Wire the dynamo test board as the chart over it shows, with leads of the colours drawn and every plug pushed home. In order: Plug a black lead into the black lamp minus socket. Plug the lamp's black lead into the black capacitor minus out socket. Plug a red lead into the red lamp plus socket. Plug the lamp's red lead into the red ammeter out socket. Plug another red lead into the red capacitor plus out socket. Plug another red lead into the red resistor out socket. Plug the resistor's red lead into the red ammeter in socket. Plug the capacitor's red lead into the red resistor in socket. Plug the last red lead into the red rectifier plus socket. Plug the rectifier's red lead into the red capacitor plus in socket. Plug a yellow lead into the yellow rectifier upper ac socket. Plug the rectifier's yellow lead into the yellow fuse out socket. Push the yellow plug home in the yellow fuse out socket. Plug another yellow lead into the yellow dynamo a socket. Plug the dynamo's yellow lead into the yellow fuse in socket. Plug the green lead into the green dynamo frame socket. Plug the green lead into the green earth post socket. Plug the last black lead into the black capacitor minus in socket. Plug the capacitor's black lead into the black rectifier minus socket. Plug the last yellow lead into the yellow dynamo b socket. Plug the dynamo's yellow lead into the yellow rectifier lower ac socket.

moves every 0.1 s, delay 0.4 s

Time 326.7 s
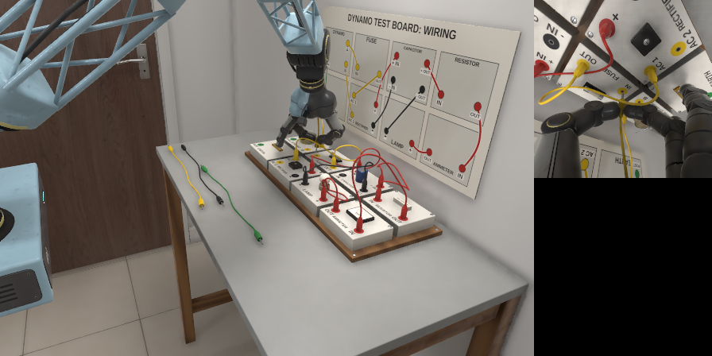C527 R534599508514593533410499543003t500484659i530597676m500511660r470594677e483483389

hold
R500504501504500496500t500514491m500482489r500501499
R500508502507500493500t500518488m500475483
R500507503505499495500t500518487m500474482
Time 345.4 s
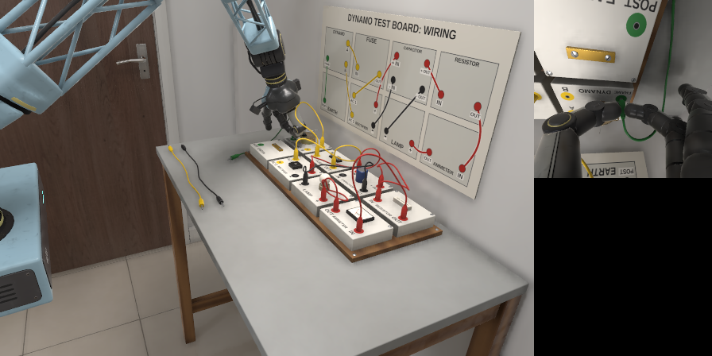C527 R518605540527593526450490586003t500485658i530594676m500512661r470594676e468483428

hold
hold
hold
hold
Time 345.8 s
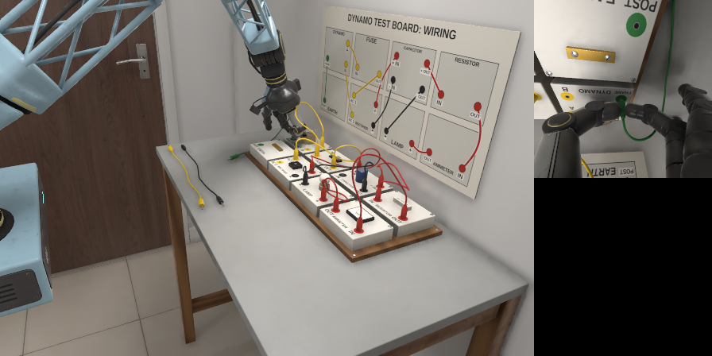C527 R518605540527593527450490586003t500485658i530594676m500512661r470594676e468483428

hold
hold
R500504500t500520486m500468475
Rt500523484m500464470
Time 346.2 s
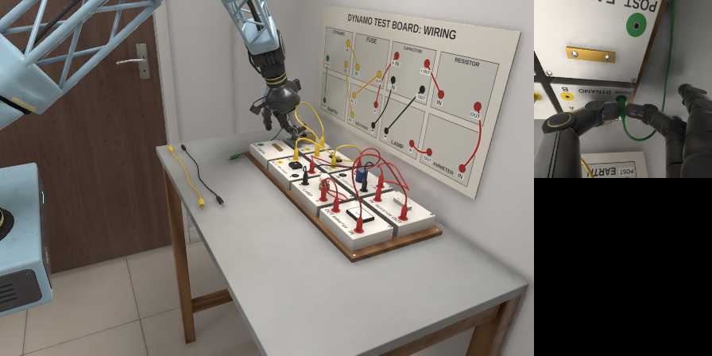C527 R518605540527593527450490586003t500485658i530594676m500512661r470594676e468483427

R500505500t500524483m500463469
hold
hold
hold
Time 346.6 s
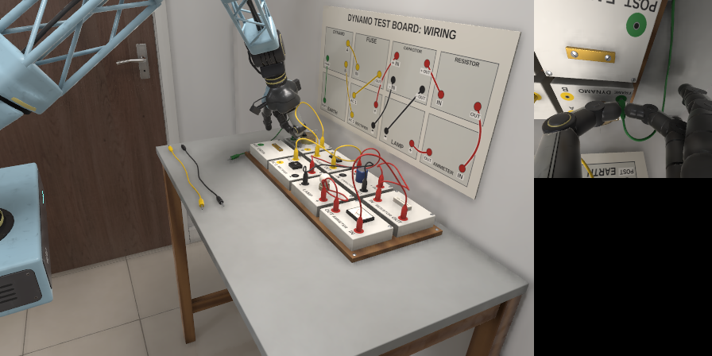C527 R518605540527592527450490586003t500485658i530594676m500512661r470594676e468483428

hold
hold
hold
hold
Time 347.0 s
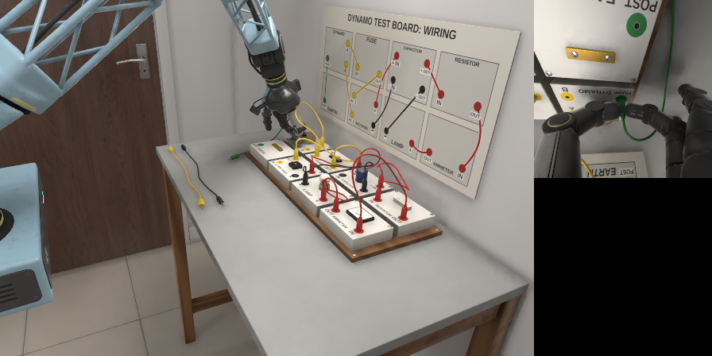C527 R519605540527592527450490586003t500485658i530594676m500512661r470594676e468483428

R500508500
R500510500
R500512500500500501500
R500511500
